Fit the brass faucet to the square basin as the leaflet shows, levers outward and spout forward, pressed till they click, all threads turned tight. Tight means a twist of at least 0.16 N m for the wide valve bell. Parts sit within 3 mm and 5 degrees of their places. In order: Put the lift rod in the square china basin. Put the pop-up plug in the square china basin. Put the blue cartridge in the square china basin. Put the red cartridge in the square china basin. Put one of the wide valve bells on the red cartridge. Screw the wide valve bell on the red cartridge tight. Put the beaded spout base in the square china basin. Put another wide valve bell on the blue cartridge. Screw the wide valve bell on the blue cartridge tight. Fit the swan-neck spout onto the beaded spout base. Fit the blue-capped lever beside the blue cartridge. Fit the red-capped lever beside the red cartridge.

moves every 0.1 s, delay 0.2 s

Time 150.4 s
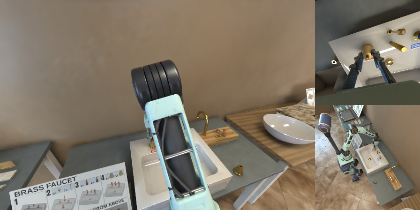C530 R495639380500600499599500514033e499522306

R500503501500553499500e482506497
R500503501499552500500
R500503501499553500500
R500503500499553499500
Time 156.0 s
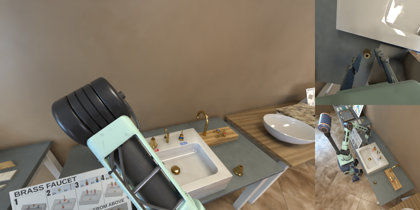C530 R447650357500600500577499436051e473528291

R490524495500495501500
R498512498
R500504500
hold
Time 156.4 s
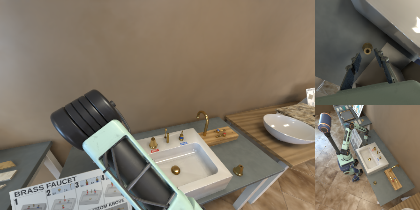C530 R437665352500600499591499459051e467535294

hold
R500506499
R501513499
R501518499501500500500
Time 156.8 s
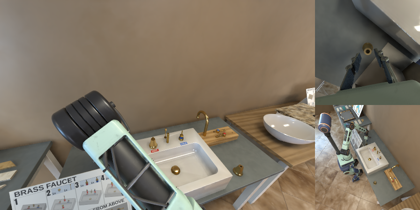C530 R437665352500600499591500459051e467535294

R500520499
R500517500
R500512501
R500507500
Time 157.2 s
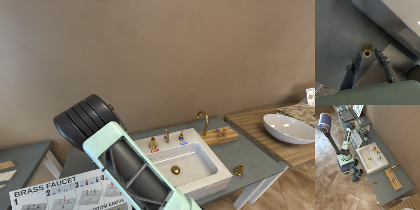C530 R437672351500600500591500459051e464539297

R500503500
R500501500
hold
R500500500500501500460
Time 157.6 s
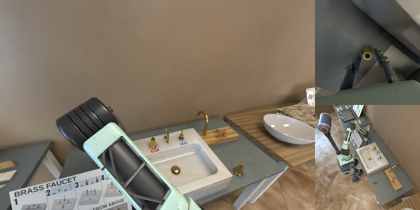C530 R437676352500600500591500459051e463540298

R500500500500501500460e497501497
R500500499500500500460
R500500499500499500460
R500500500500500500469
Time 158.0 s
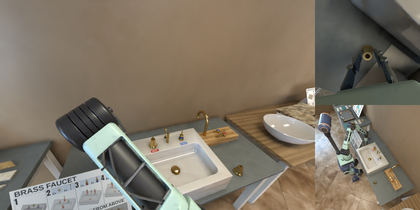C530 R437676352500600500591500458042e463541298

hold
hold
hold
R500490500
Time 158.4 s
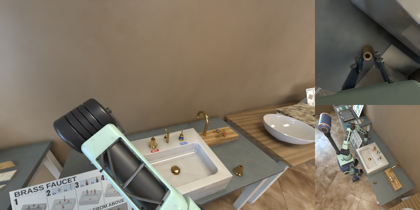C530 R437676351500600500591500458030e463541297

R500477500500499500500
R501460500
R502448500500499500500
R506441501500498500500
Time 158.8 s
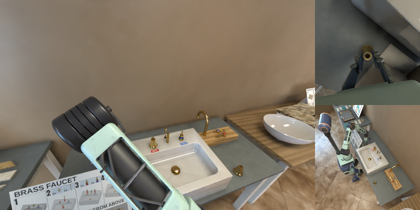C530 R437671351500600500591500459030e464538295

R513442501499498499500
R524446501499497499500
R535451502500497500500
R546462502500498500500
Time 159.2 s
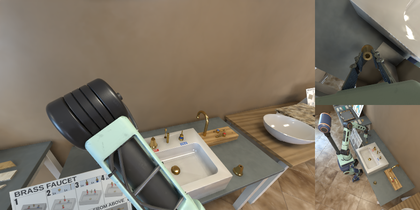C530 R440647352500600500592500461030e474526288

R553472503500497499500
R558479505500497499500
R559483508499497499500
R559485515499497500500
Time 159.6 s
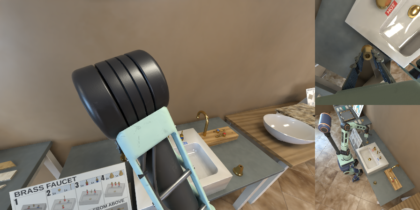C530 R459630352499600501594501465030e491515283

R557485521500497500500e516497503
R552485527500497499500
R548485531
R547486537500498499500
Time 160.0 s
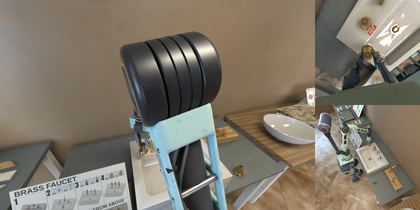C530 R485622358499600500595501469030e503511282

R544486540501498500500
R542488542501498500500
R538491539501498499500
R528498529
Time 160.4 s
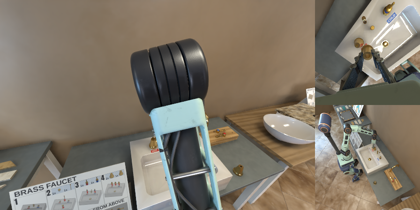C530 R506616373499600500596501472030e504513291

R517503518
R508503508
hold
hold
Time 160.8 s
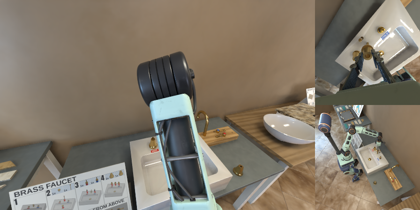C530 R519615386500600500597500474030e504519303

hold
R500507502499500501500
R500513502
R500515502
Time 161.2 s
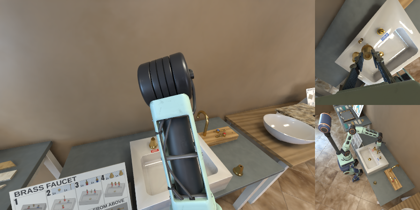C530 R520615386500600500597500474030e504519303

R500515500
R500519500
R500525500
R500528500
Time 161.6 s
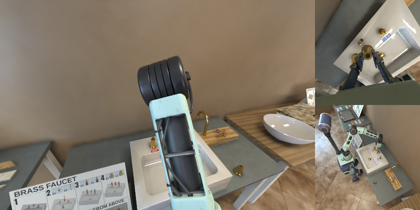C530 R520621387499600499597501474030e504521307

R500527500
R500524500
R501521501
R501515501
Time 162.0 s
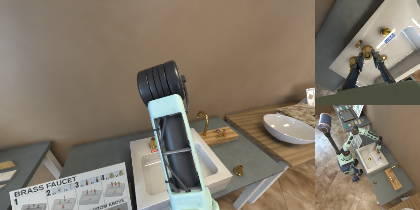C530 R520633387499600499597501474030e503524311

R501510500
R501505500
hold
hold
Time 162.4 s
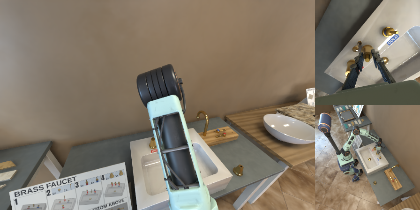C530 R520640387499600499597501474030e502526313

R500500500
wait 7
R500500500500500500519
hold
hold
hold
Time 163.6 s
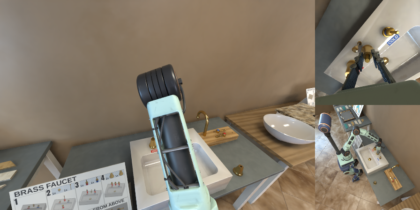C530 R520641387499600499597501474031e502526314

hold
hold
R500491500
R501480500
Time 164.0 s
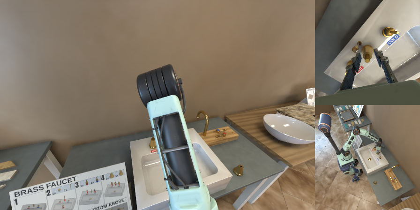C530 R520641387499600499597501474049e502526314

R501472500
R502469500499500500507
R508466499
R519468496500501500500
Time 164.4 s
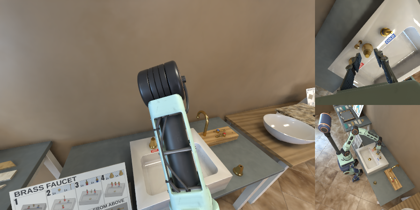C530 R520632387499600500597501474049e503523311

R536484490
R551503486500502500500
R556514485
R556517485500502500500
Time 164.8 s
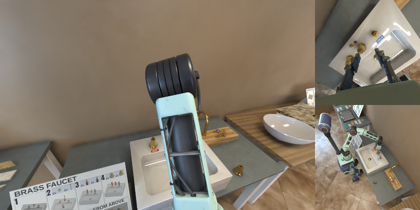C530 R532622384499600499596501473056e508519306

R555517486500502499500
R557518485500503499500e516506512
R557518485500503499500
R557518484500503499500
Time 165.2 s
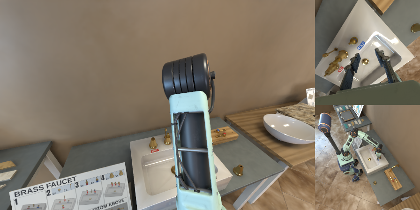C530 R556629377499600499595501470056e516519309

R556517485
R557517485500503499500
R556517485501503499500
R556517485501503499500
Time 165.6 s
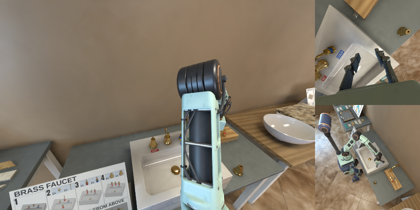C530 R584638369499600499594500465056e529525316

R557517485
R556518485500502500500
R555520485500503499500
R555522485e535524511
